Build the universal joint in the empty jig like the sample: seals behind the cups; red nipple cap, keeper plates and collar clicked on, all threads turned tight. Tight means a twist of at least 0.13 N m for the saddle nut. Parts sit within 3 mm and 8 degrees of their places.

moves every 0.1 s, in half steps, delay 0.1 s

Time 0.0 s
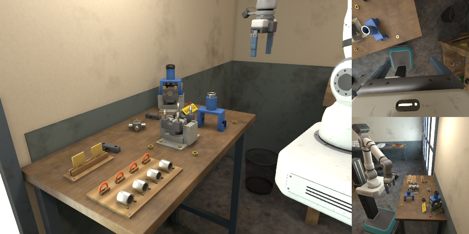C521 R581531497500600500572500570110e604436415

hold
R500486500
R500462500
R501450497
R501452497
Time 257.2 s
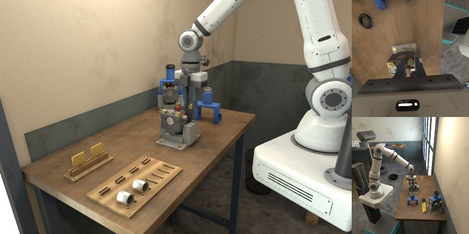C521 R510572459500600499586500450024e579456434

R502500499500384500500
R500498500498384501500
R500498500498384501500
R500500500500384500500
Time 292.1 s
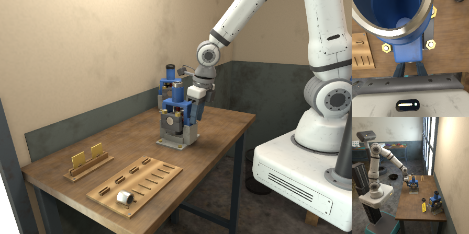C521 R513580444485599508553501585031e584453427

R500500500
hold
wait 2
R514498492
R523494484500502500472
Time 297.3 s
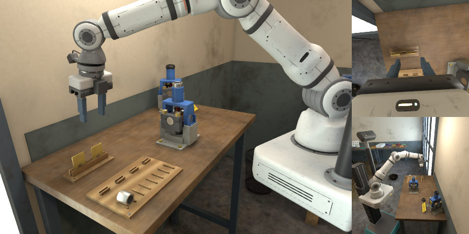C521 R436566414486599509554500584054e535485416

R501568502
R500550500
R500526500
hold
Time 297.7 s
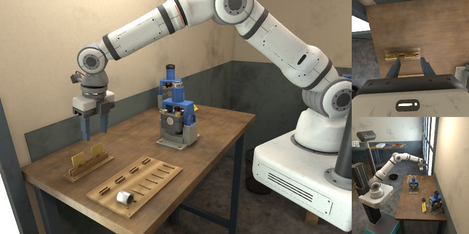C521 R436579414486599509554500584054e531488416

hold
hold
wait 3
R503518498
R504538495
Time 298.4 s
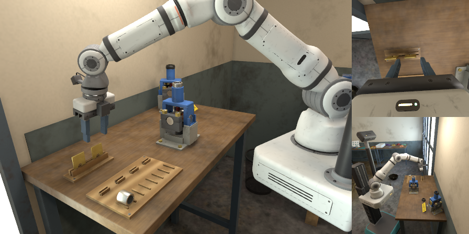C521 R436580414485599509554500584054e531489416

R504546495
R503544498
R503536501
R500524500
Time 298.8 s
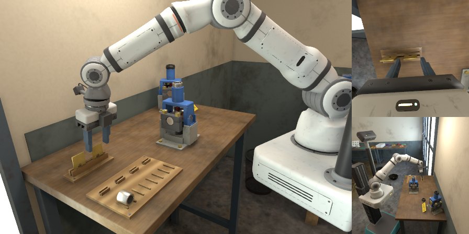C521 R437588413486599509554500584054e529491416

R500510500
hold
R500500500501500502460
R500500500500500500460
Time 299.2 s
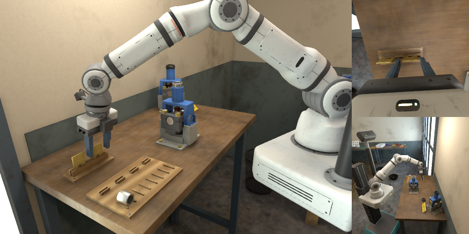C521 R437591413486599509554500584054e529492416

R500500500500500500460
hold
R500500500500500500460
R502498499500500500490
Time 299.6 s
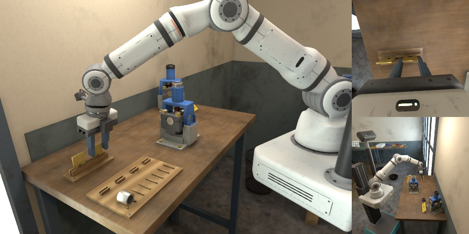C521 R437592413485598509554500584039e529492415

R500498500500500500490
R500498500500500500490
hold
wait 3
R500476500
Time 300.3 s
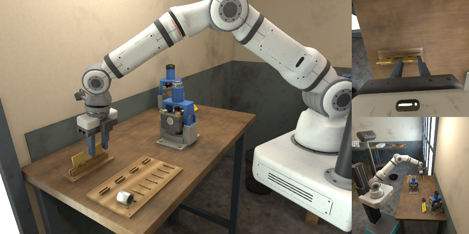C521 R437591413485598509554500584038e529492416

R500450500
R503424501
R503408501
R500392500
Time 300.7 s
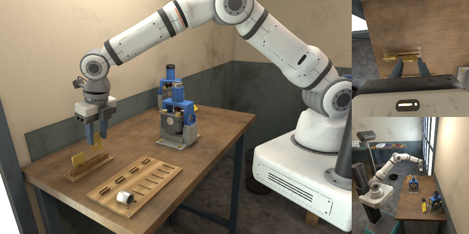C521 R437580413485598509554500584038e531489416

R500384500
R502378499
R505378501
R517384506
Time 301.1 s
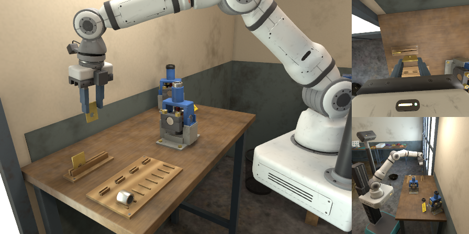C521 R437551413485598509554500584038e538481416

R537394516
R569424527
R596458539
R608482544
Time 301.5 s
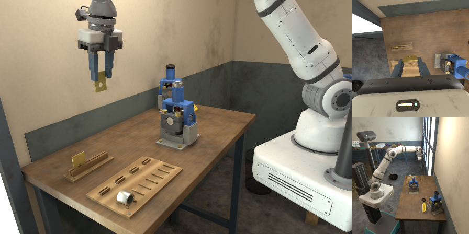C521 R448535417485598509554501584038e547473418

R612494546
R614500545
R614500545
R614500545
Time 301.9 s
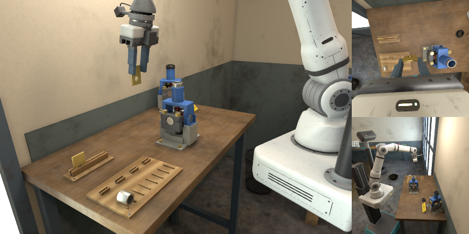C521 R475534429485598509554501584038e575456423

R612500546
R612500546499500498500
R611502545
R599520540
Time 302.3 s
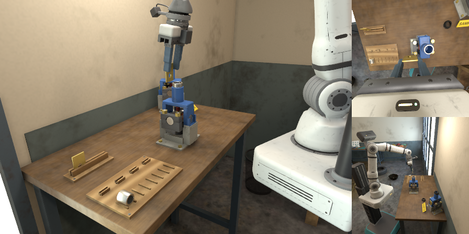C521 R500534439485598508554501584038e598451424

R583540533
R555560524
R530574513
R510582506
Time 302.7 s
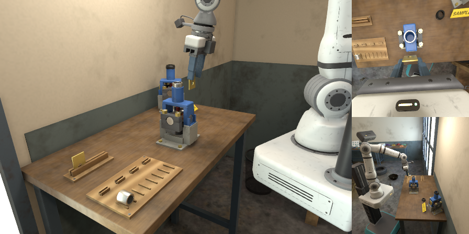C521 R512544444485599508554501584038e606450423

R501582502
R500570500
R500554500
R500528500
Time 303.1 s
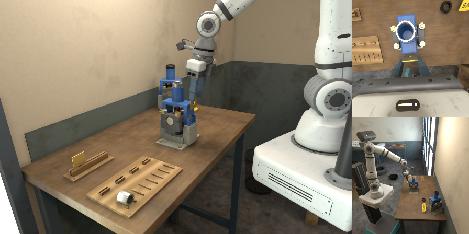C521 R513561444486599509554501584038e599451425

hold
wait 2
R500500500
hold
hold
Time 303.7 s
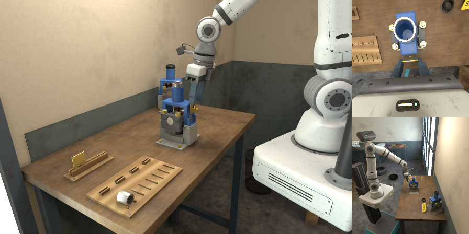C521 R513563444485599509554501584038e597451425

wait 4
R498502501
R496506500
R496508500
R497510502
R497510502
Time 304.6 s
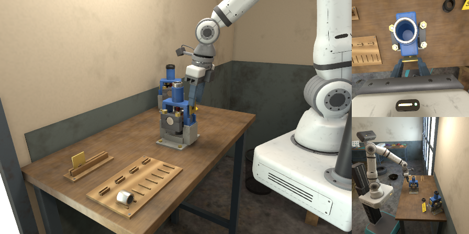C521 R512564444485599509554501584038e595451425

R497508502
R497508502
R497510502
R498512501
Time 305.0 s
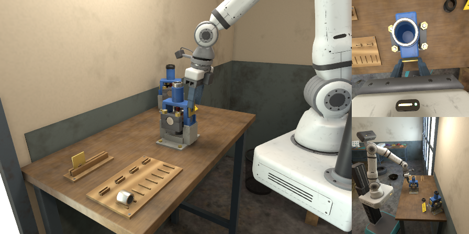C521 R512566445485599509554501584038e593451426

R500510500
R500510500
R500510500
R500510500
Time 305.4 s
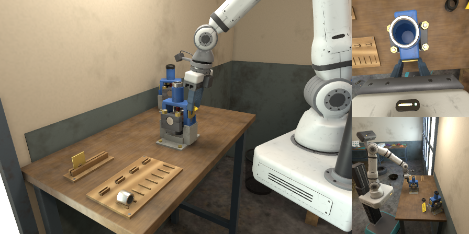C521 R512569445485599509554501584038e591452426

R500510500
R500510500
R500510500
R500510500
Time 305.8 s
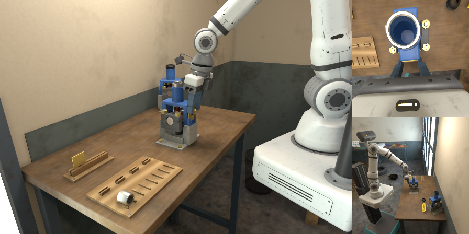C521 R512571445485599509554501584038e590452427

R500512500
R500512500
R500510500
R499508498
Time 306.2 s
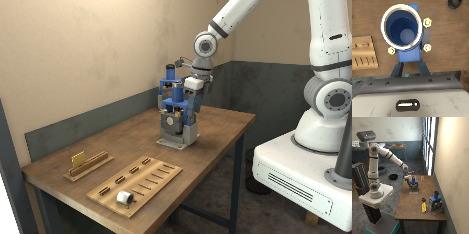C521 R512574445485599509554501584038e588453427

R500500500
hold
hold
hold
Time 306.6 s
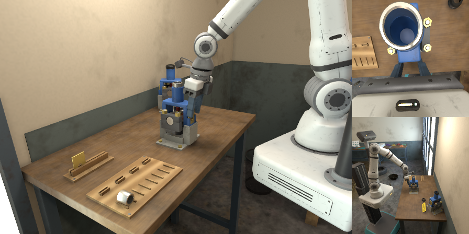C521 R512574445485599509554501584038e588453427

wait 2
R500506500
R500514500
R500520500
R500524500
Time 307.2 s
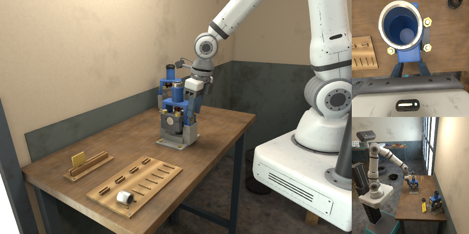C521 R512574445485598509554500584038e587453427

R500524500
hold
hold
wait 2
R500512500
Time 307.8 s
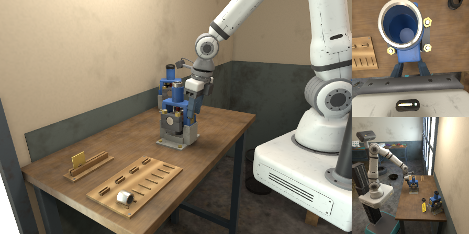C521 R512574445484598510554501584038e587453427

R500502500
R500498500
R500496500
hold
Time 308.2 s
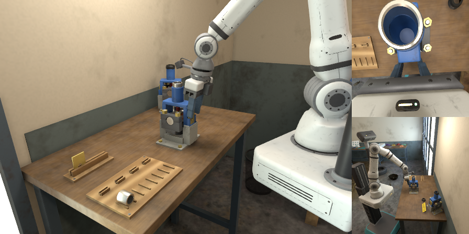C521 R512574445485598509554500584038e588453427

R500496500500500500500
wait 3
R500498500
hold
hold
R500500500500500500512
hold
hold
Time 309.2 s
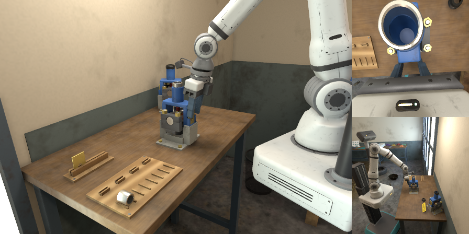C521 R512574445485598509554500584040e587453427

hold
R500500500
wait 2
R509476495
R516452488500498500494
